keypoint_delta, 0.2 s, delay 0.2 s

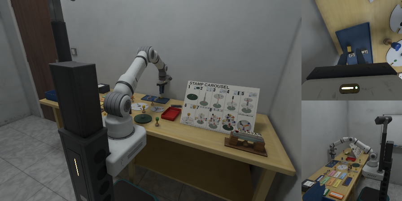R 105 442 1323, -1 100 -1, -59 -1 -81, 27. Base. Camera 518, 0 37 93, 100 -1 0

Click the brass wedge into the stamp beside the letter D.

R498504514500500500500500501 B500500500
